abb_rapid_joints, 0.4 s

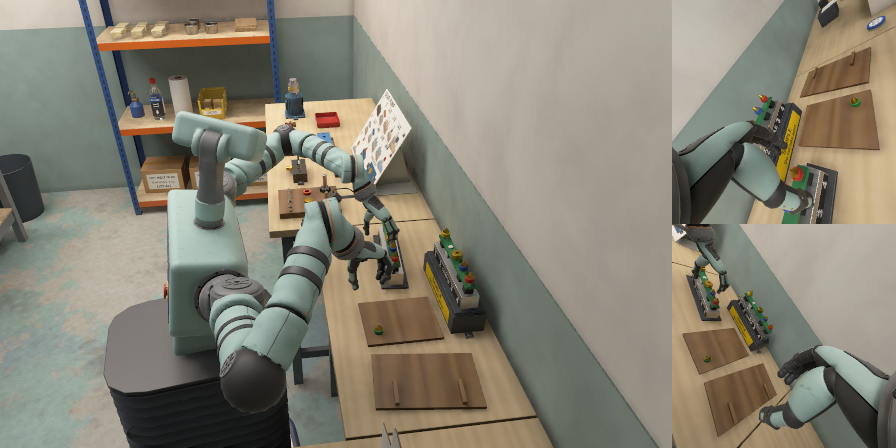R joints 95 114 -38 136 141 -96 74, 348 -272 335, 0 0 -100, 98 17 0, 42, tips 13 12 105, 18 66 105, 3 67 105. L joints 93 66 -68 114 103 -66 40, 505 87 172, 0 0 -100, -64 77 0, 60, tips 13 -3 104, 18 -76 105, 3 -76 105. Torso joints 195. Base. Camera 76 -1029 1002, 22 80 -55, 96 -27 -1
T_ROB_R: MoveAbsJ [94.6,114.1,-37.7,135.6,140.7,-95.7,74.2], vmax, fine, tool0;
T_ROB_R: g_MoveTo 41.9;
T_ROB_R: Set_thumb [13.0,11.9,104.7];
T_ROB_R: Set_index [18.3,66.2,105.5];
T_ROB_R: Set_middle [3.4,66.6,105.3];
T_ROB_L: MoveAbsJ [92.7,65.6,-68.1,113.8,102.5,-65.7,40.5], vmax, fine, tool0;
T_ROB_L: g_MoveTo 60.2;
T_ROB_L: Set_thumb [12.9,-3.0,104.3];
T_ROB_L: Set_index [17.6,-75.9,105.4];
T_ROB_L: Set_middle [3.3,-75.7,105.3];
Set_torso [194.5];
Set_base [0.0,0.0,0.0];

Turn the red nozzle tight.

Stop;
